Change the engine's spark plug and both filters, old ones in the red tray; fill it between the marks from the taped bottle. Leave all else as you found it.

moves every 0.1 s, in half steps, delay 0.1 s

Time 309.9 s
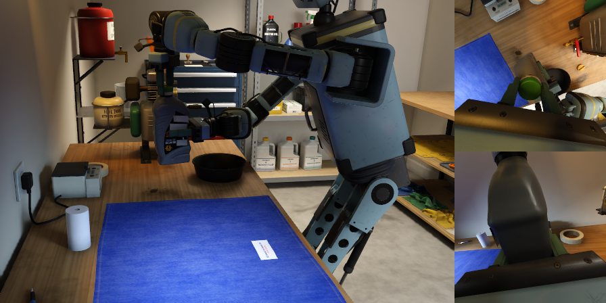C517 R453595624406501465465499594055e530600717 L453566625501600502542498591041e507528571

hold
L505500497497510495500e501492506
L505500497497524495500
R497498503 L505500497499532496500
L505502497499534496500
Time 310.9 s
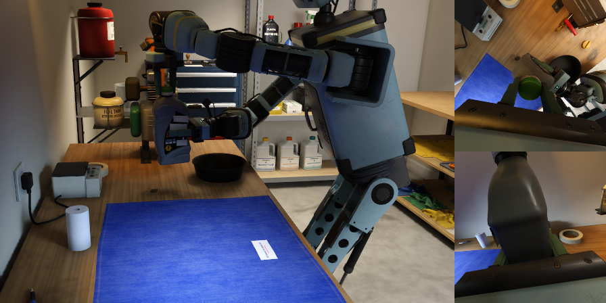C517 R453595625406501466466499594055e530600716 L453566625501600503577498563041e507528571

L503500495497538497500
L503500495497540497500e501492506
L503500495497540497500
L505500495495534497500
L503502495495524497500
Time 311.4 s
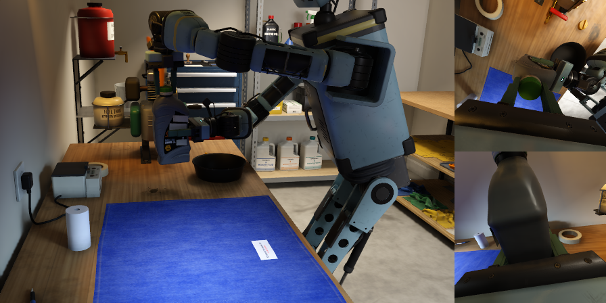C517 R453595625405501468468498595056e530600716 L453566625501600504593498537041e507528571

L503502495494522499500
R500500498500498500500 L500500500500496500500
hold
R500498500
hold
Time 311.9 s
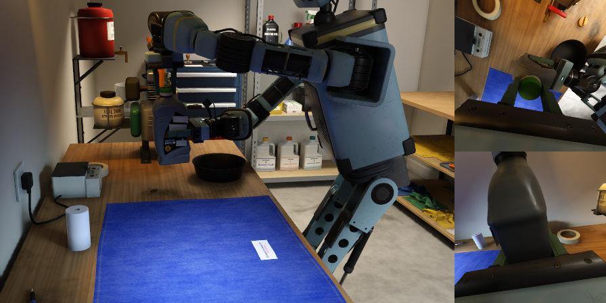C517 R453595625405500469469498595055e531600715 L453566625502600503593497536041e507528572

hold
hold
L500498500502508500500
L500498502502514500500
hold
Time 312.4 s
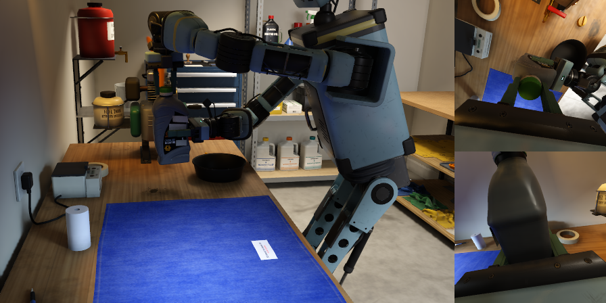C517 R453595625404501470470498595055e531600715 L453566625502600503594497534041e507528572

L502500500500510502500
hold
hold
hold
hold
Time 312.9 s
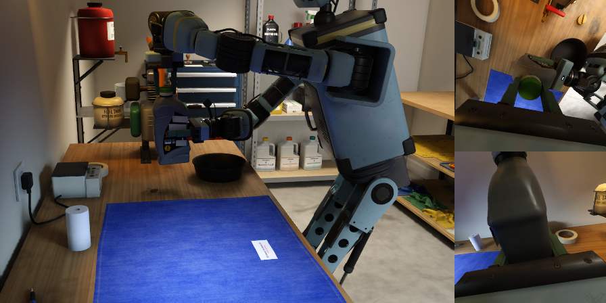C517 R453595625404500472472498596055e531600714 L453566625502600503595497532041e507528572

hold
hold
hold
hold
hold
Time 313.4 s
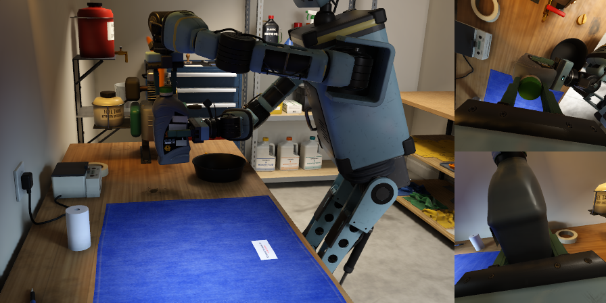C517 R453595625404500472472498596055e531600714 L453566625502600503595498532041e507528572

hold
hold
hold
hold
hold
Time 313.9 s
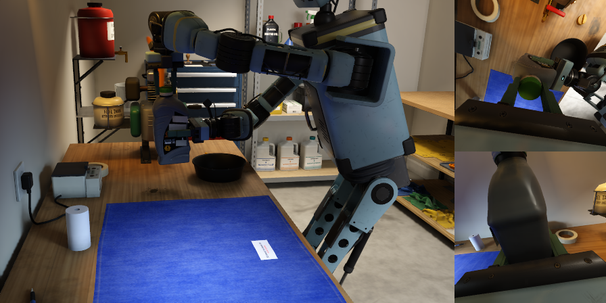C517 R453595625404500472472498596055e531600714 L453566625502600503595498532041e507528572

L500498500502506500515
hold
R500498502 L500500498500506500500
hold
L500502500505502503500
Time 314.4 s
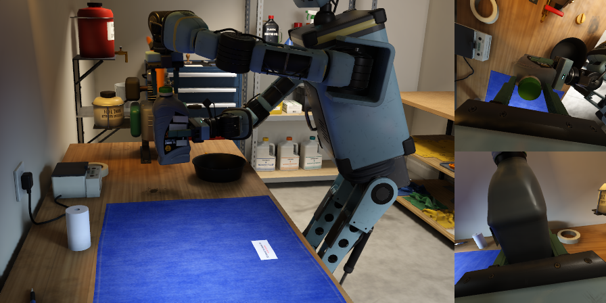C517 R453595625405501468468498595055e531600715 L453566625502600503595497530056e507528572

L499504504532498512500
L499504506563496519500
L499500504578496525500e537574371
L499494506580496525500
L500492508580496525500
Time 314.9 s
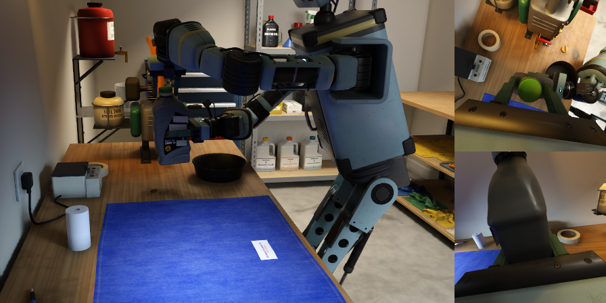C517 R453595624405501469469498595055e531600715 L453566626486587547595499531056e512539552

L500494508580496525500
L499492506582496528500
L497490503582496528500e563614468
L498492501580496525500e562626498
L498490501580494525500
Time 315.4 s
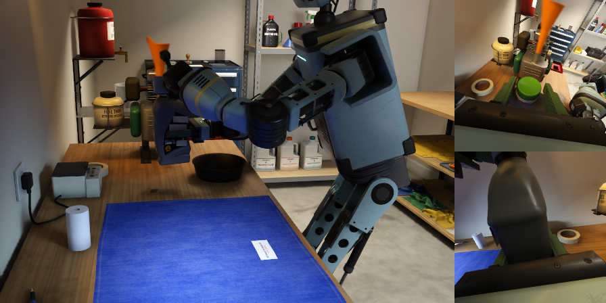C517 R453595625405501469469498595055e531600715 L453564627470527591595499532056e528567534

L500492502580494525500
L499494498576494524460
L497498495548494515460
L499502498519498505460
L500500500504500501490
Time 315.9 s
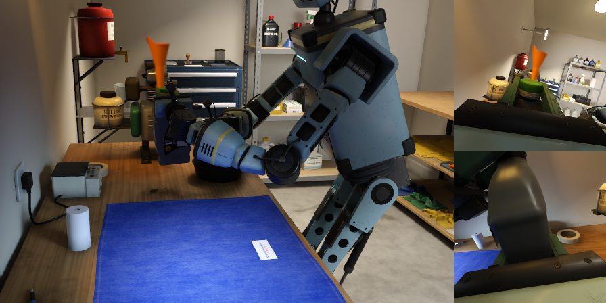C517 R453595625405501468468497595055e531600715 L452562627466468589594497534041e541600552

L502502500502500500490
L502500500502500500490
hold
hold
hold
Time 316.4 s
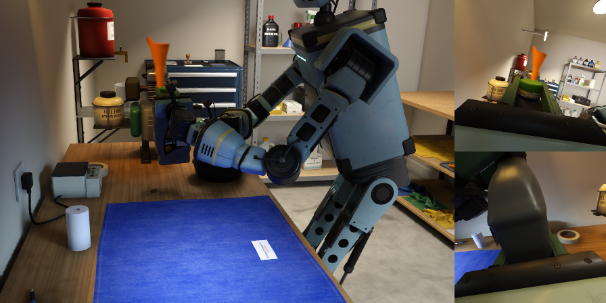C517 R453595625405501469469497595055e531600715 L452562627467468589594497534041e541600553

hold
hold
hold
hold
hold
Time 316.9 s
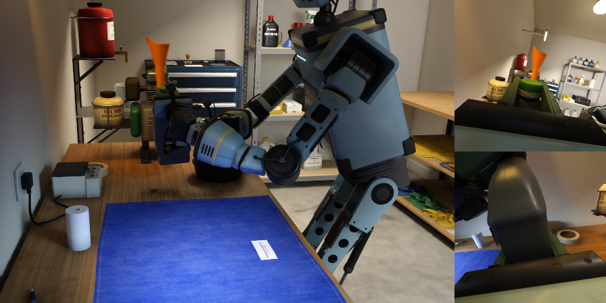C517 R453595625405501469469497595055e531600715 L452562627467468589594497534041e541600553

hold
hold
hold
hold
hold
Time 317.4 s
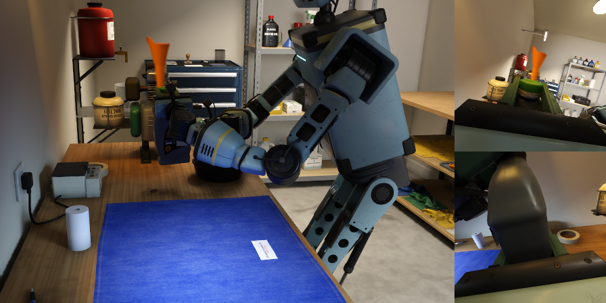C517 R453595625405501469469497595055e531600715 L452562627467468589594497534041e541600553

hold
hold
hold
hold
hold
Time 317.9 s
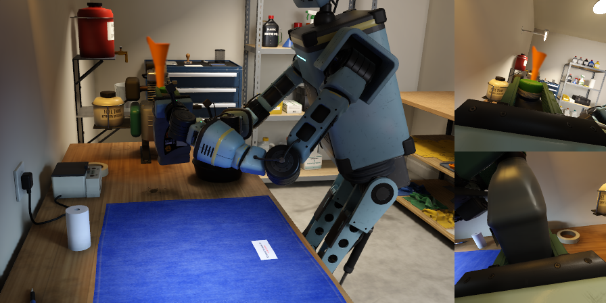C517 R453595625405501469469498595055e531600715 L452562627467468589594497534041e541600553

hold
hold
hold
hold
hold
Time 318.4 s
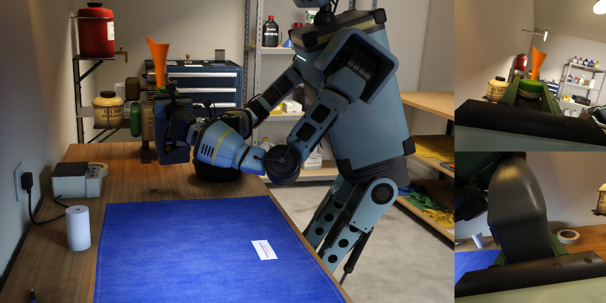C517 R453595625405501469469498595055e531600715 L452562627467468589594497534041e541600553

hold
hold
hold
hold
hold
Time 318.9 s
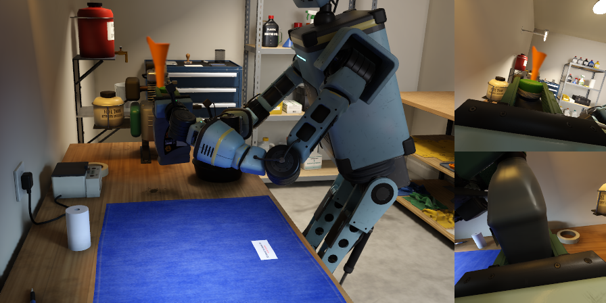C517 R453595625405501469469498595055e531600715 L452562627467468589594497534041e541600553

hold
hold
hold
hold
hold
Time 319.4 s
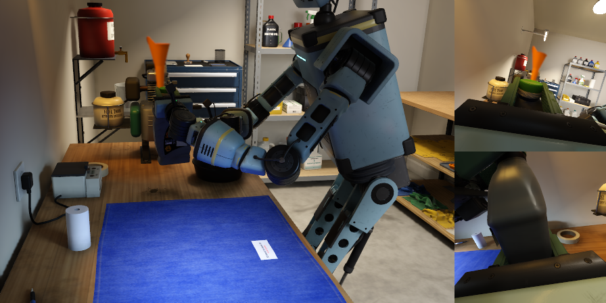C517 R453595625405501469469498595055e531600715 L452562627467468589594497534041e541600553

hold
hold
hold
hold
hold
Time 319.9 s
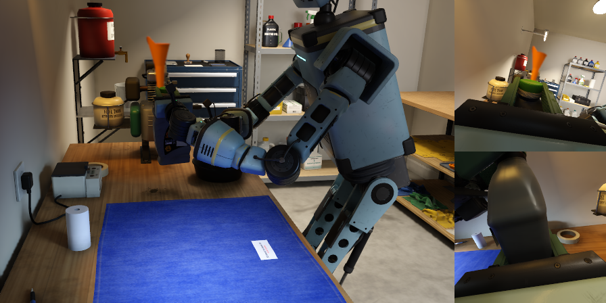C517 R453595625405501469469498595055e531600715 L452562627467468589594497534041e541600553

hold
hold
hold
hold
hold
